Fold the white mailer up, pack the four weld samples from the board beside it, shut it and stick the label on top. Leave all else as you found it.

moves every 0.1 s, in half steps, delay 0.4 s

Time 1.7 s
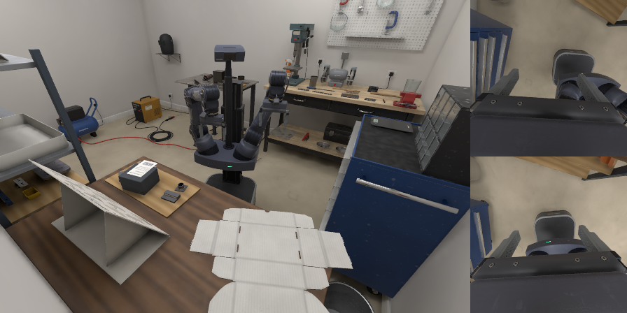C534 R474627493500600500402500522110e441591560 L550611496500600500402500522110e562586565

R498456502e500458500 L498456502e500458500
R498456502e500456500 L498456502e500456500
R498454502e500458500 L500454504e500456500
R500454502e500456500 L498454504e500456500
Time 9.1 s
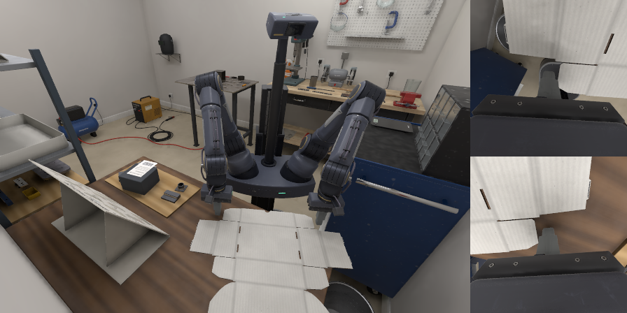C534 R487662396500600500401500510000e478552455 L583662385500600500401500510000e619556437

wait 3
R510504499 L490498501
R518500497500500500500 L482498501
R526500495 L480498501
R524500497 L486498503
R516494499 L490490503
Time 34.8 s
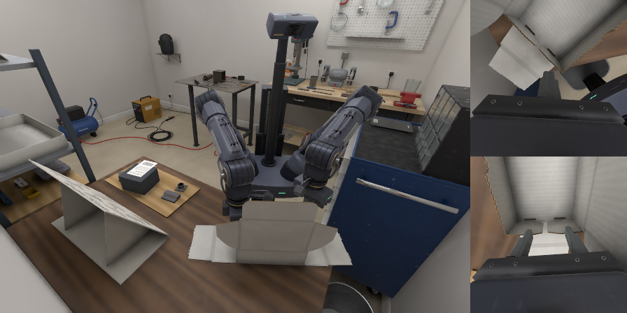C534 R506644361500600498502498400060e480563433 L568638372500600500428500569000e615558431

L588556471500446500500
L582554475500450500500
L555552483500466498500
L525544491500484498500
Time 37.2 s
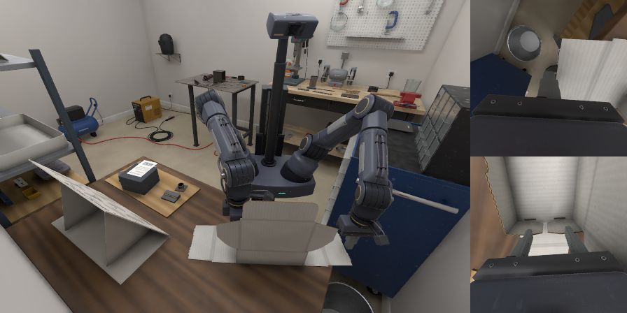C534 R506644361500600498503498400060e480563433 L600662361500600500400500503000e621564425

L484468501
L480460503
L476458503
L470458502
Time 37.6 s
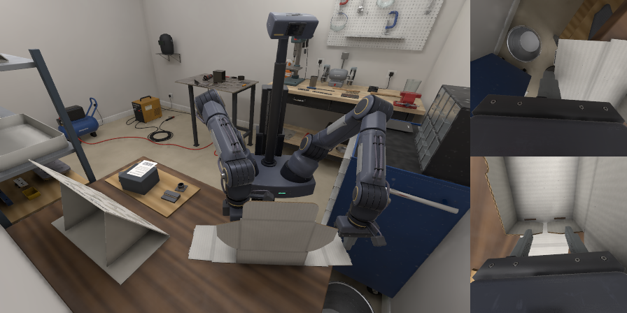C534 R506644361500600498503498400060e480563433 L599661361501600500400501502000e620563425

L466462502
L462466502
L460472502
L460480502
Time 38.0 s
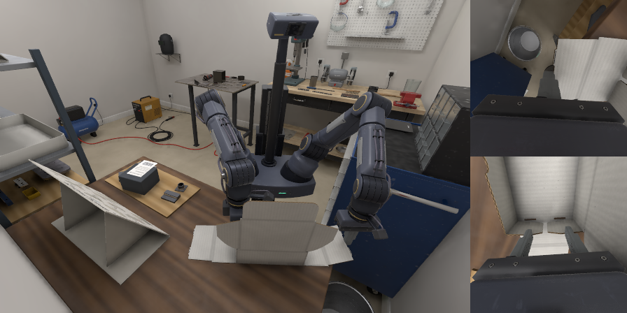C534 R506644361500600498503498400060e480563433 L597655361501600500400501503000e620562427

L462490502
L464498502500500504510
L468496502499500514500
L472488502500500528535
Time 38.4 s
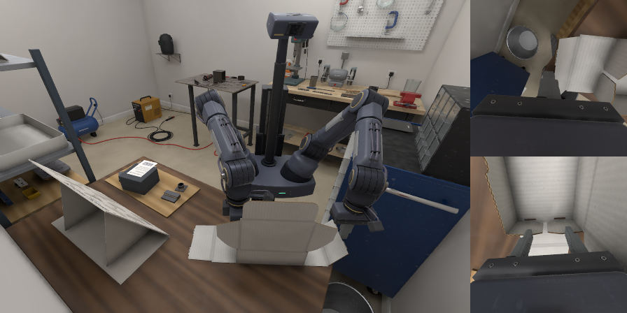C534 R506644361500600498503498400060e480563433 L590647361501600500400501503000e617560428

L478478503502500536500
L476472503502500538540
L468476502500500538539
L456484501500500538500
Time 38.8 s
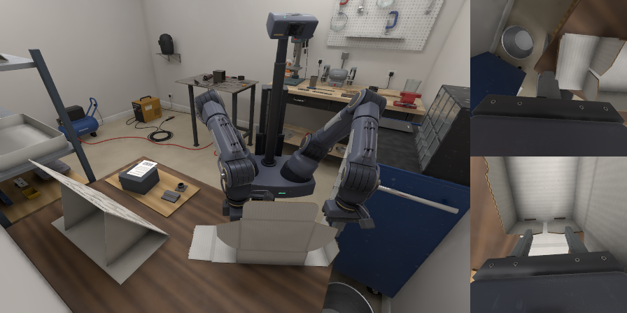C534 R506644361500600498503498400060e480563433 L584646361497600500400497503000e616560428

L438492502502500536500
L424498504502500532500e513516483
L420506503501500520500e501516478
L426512504500500508500e485510479
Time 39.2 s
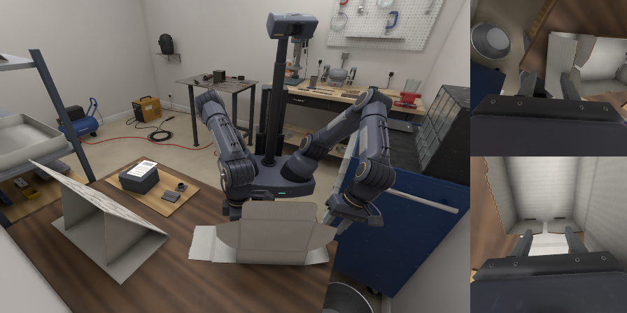C534 R505644361500600498503498400060e480563433 L578641361467594501406467502059e624561430

L432516504
L444518503500500498496
L464518502499500484500
L486516501500500470492
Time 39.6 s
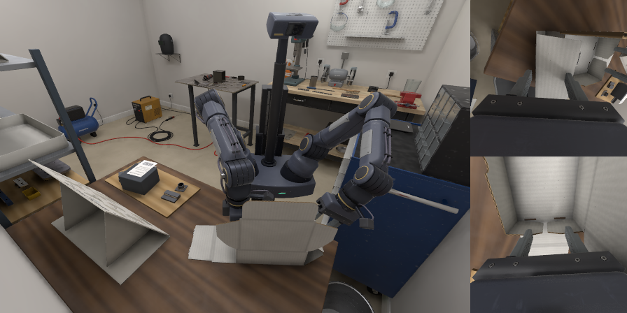C534 R506644361500600498503498400060e480563433 L563641362450587501413450502062e624564426

L498512502498500462500
L500510502498500462497
L500512502498500462500
L500516502498500462493
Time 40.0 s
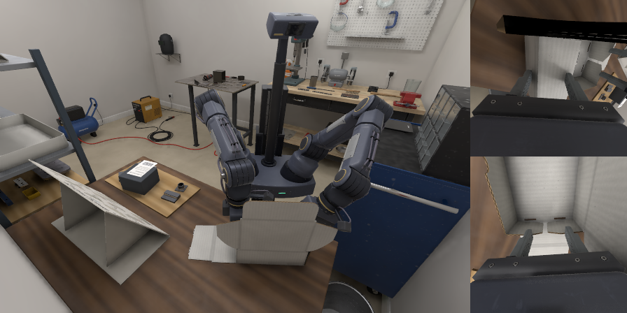C534 R506644361500600498503498400060e480563433 L553644362457590501410456502061e616564423

L504520500498500466500
L502526500498500472489
L506532494485500483500
L503534490472500496490
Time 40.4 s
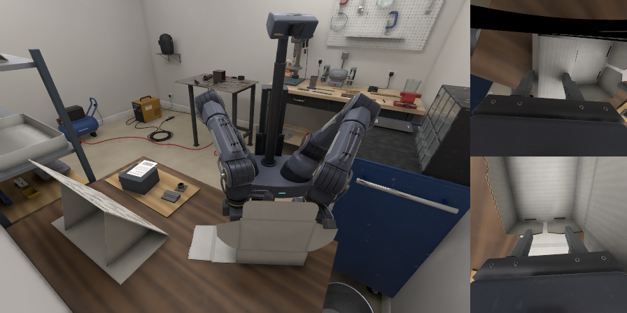C534 R506644361500600498503498400060e480563433 L553647362483599500401483502049e604563422

L509530486466500502500
L505526484464500504490
L509518482464500502487
L509516480462500502490
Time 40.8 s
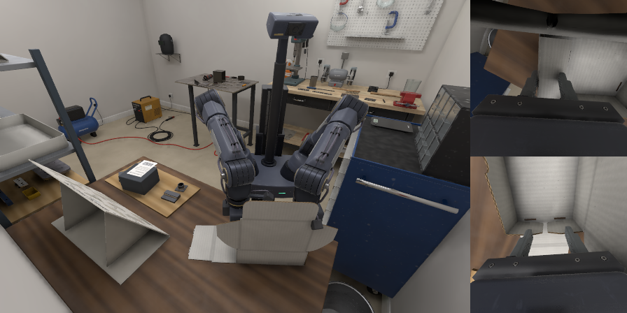C534 R506644361500600498502498400060e480563433 L555651361501600493400501502032e599562423

L509516478462500502490
L509514482466500502500
L505510488478500501500
hold
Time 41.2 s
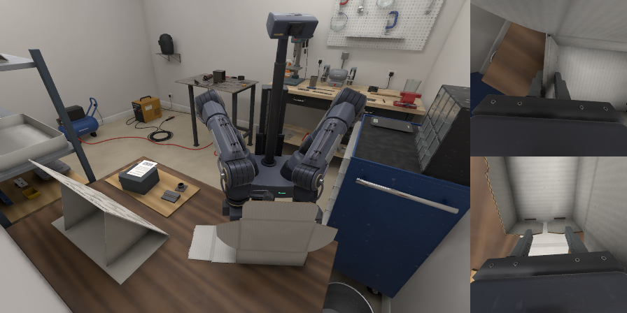C534 R505644361500600498502498400060e480563433 L557655358500595468400500503017e598557429

hold
hold
hold
L504512494
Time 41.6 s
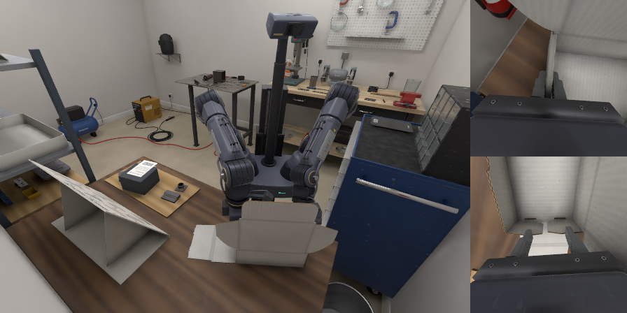C534 R505644361500600498502498400061e480563433 L558656356498587450400500504011e595555434

L504518494
L504524496
L504526498
L504528500
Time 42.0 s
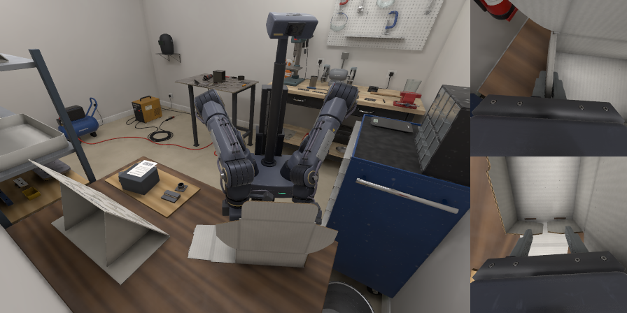C534 R505644361500600498502498400061e480563433 L558656356498587450400499504010e594555433

L504532500
L504534498500498496500
L506532496499498490508
L508528496495500484500
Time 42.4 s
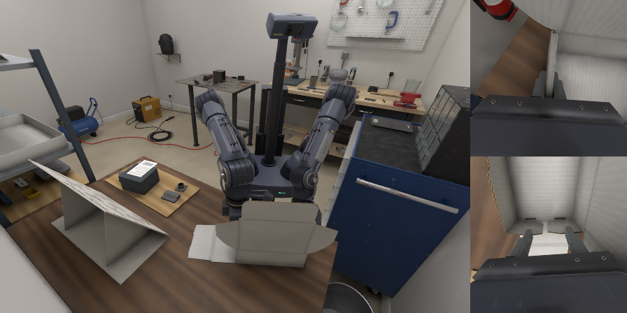C534 R505644361500600498502498400061e480563433 L558658356498586450400500503010e593556433

L508528496495498478500
L510528497495496474500
L510526497493496474500
L506526496493496482500
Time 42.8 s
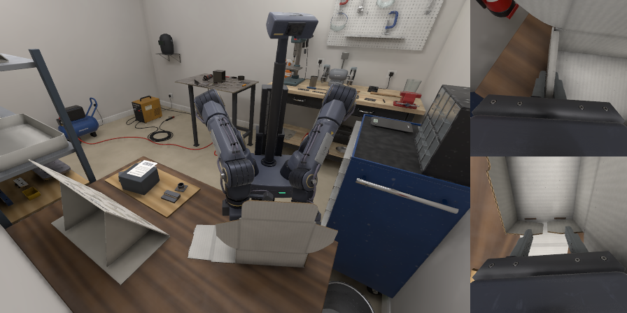C534 R505644361500600498502498400060e480563433 L558659356500587451400502504011e592556432

hold
hold
hold
L504526496
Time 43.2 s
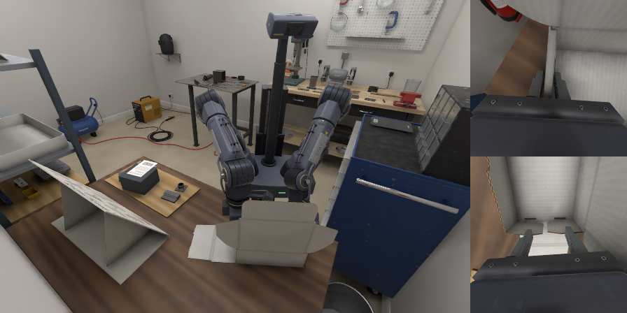C534 R505644361500600498502498400060e480563433 L559659356510587451401515506020e587557432

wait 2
R501504512 L502516496494494502500
R499484518504502498460 L500508496495494512487
R491472524502510498460 L498504496495494520500
R479464523500524500460 L498500496495496522500
R458480526500542500500 L500502496495498514500
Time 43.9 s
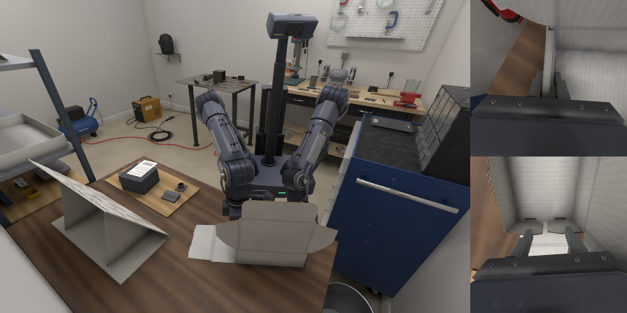C534 R505644361500600498502498400060e480563433 L559659356511587451401516505020e587557432

R442494525502558500460
R435506522502566500465
R433510518500570500500
R435516512500568500500
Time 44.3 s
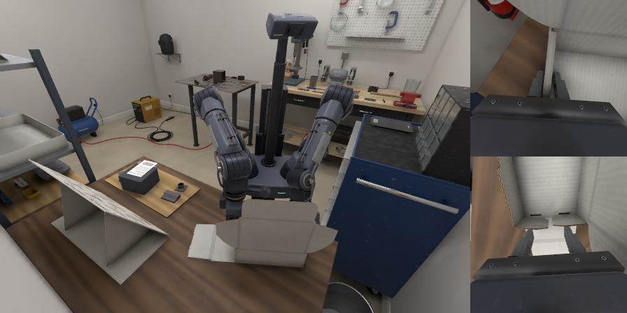C534 R503640365500600500494500400049e479561437 L558659356501587451400503503016e592556433

R436522504500568500500
R438528494500568500500
R443530489500568500500
R443534485500570502500
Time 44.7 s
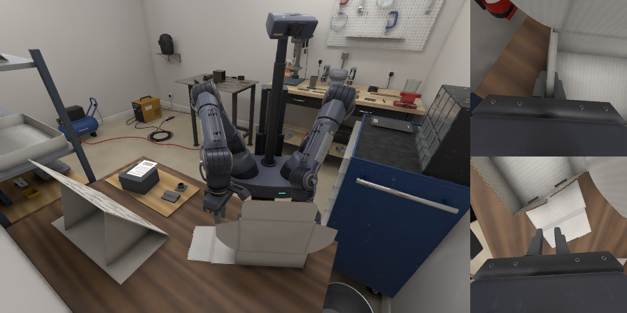C534 R488640370500600500445500416007e475558444 L558658356499587451400500503009e593556432

R443538485500568502500
R445538483500566500500
R449538487500560500500
R465542490500542500500
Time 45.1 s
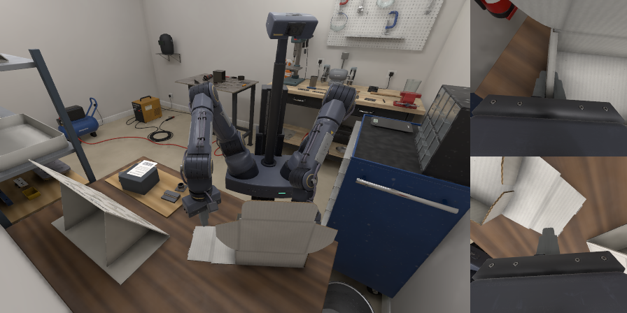C534 R475646368501600500411501454000e474560441 L558658356499587451400500503009e593556433

R484540495500520500500
R496524500
hold
R502498502498500502500
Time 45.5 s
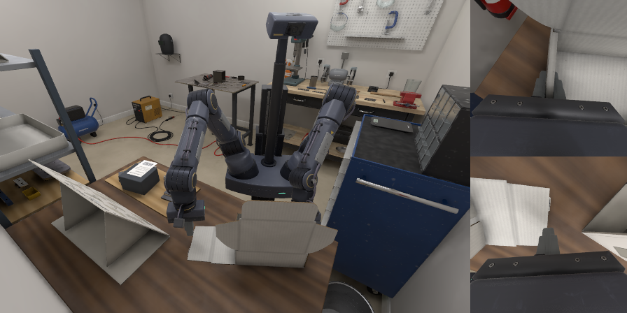C534 R465653365500600500400500493000e473563436 L558658356499587451400500503009e593556433

hold
hold
R500500502
hold
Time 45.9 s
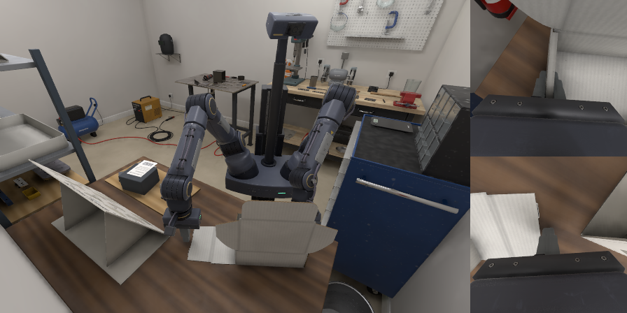C534 R462659364500600500400500502000e473565434 L558658356499587451400500503009e593556433

R502504500
R504512496500502500500
R506516496
R508512500
R512506501
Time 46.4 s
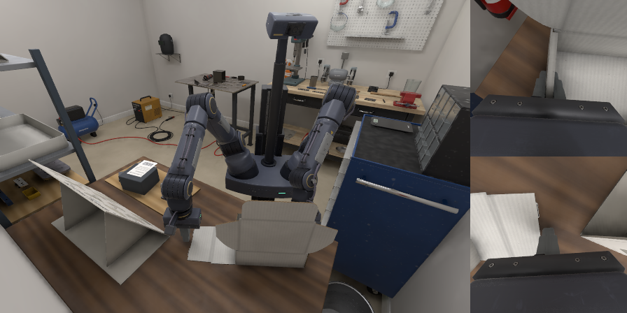C534 R463659364500600500400500503000e473565434 L558658356499587451400500503009e593556433

R518502501
R518498501
R514490501
R514478501500500498500
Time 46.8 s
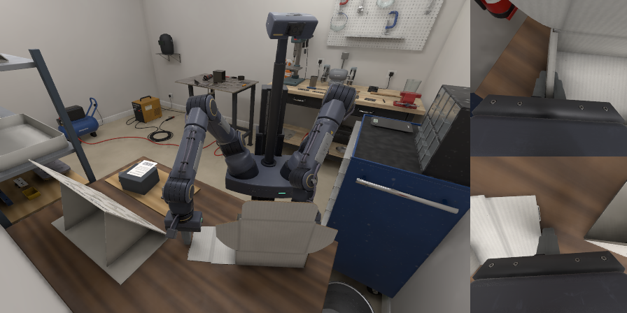C534 R464662364500600500400500504000e473566433 L558658356499587451400501503009e593556433

R518466499 L504504500498498502500
R522460499
R526456499
R532460502
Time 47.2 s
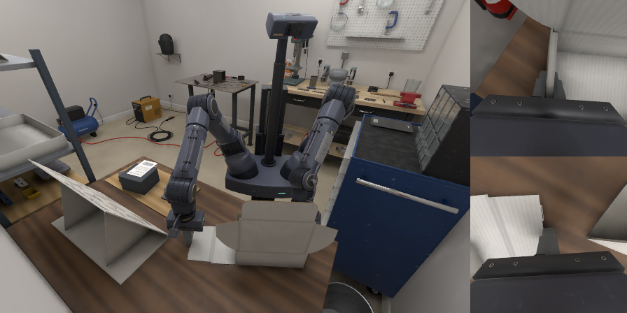C534 R465660364499600500400499504000e474565433 L558658355499587451400501503009e593556433

R538462500
R542470500
R544478501
R544486501
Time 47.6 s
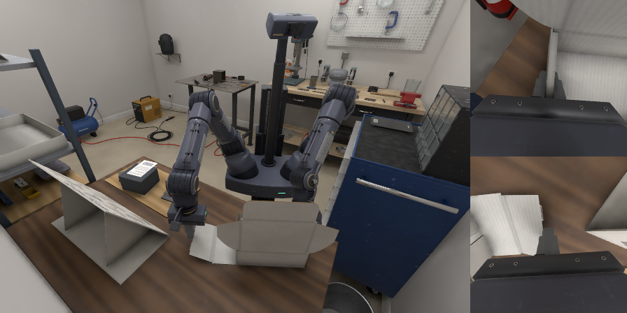C534 R468652363499600500400499504000e476563436 L558658355499587451400500503009e593556433

R540498500
R534500500501500490510
R530494500499500478500
R526482499498500468535
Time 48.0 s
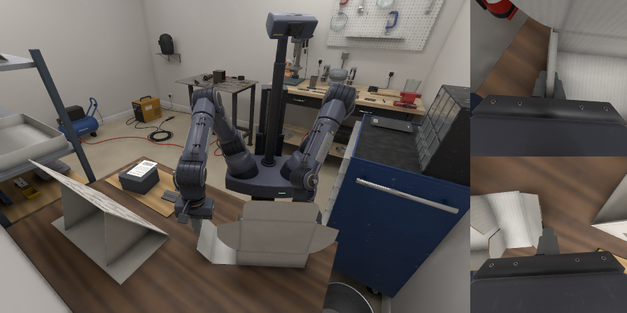C534 R475646363499600500400499504000e478561437 L558658355499587451400500503009e593556433

R522472501498500464500
R528472500498500462540
R538480500498500462535
R552488499496500464500
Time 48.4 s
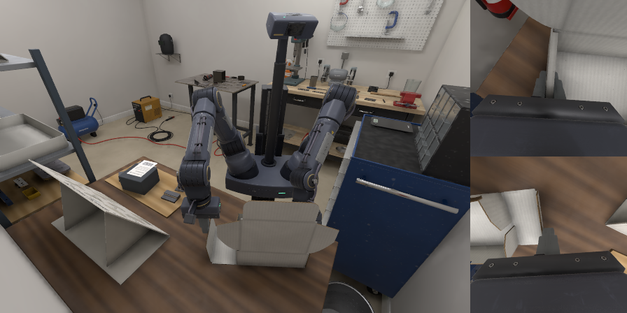C534 R481645363513599500401513504013e476561437 L558658355499587451400500503009e593556433

R570494498498500464500
R578502498499500474500
R578508498499500486500
R570512498
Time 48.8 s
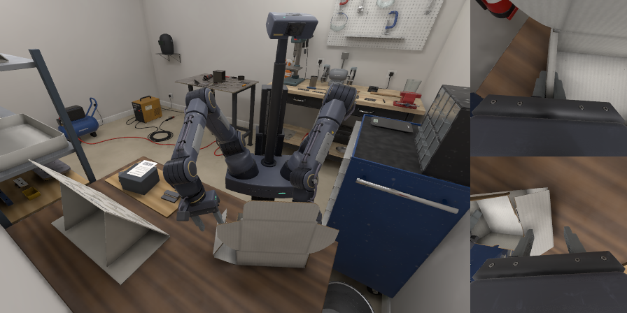C534 R487640363536593499407536504062e472563438 L558658355499587451400500503009e593556433

R564518500
R548520501501500510496
R524516501503500524500
R506514502502500534492
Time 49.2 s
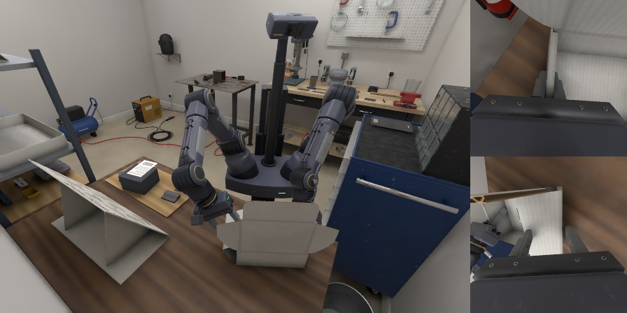C534 R505642362550586498414550503062e472564437 L558658355499587451400500503009e593556433

R498512502500500538500
R498510502502500538497
R498512502502500538500
R498516502502500538494
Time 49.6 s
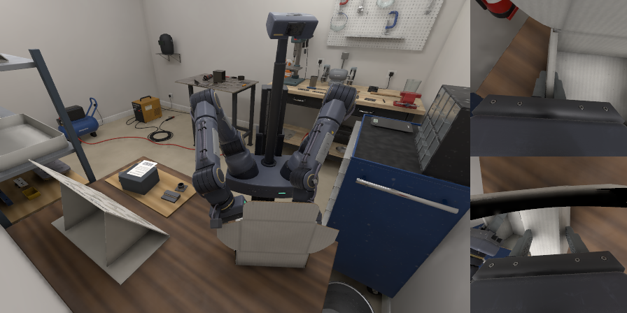C534 R511645362537593499407537504055e479562435 L558658355499587451400500503009e593556433

R494522502500500534500
R492528498493500526490
R488528493479500513500
R489526489470500504490
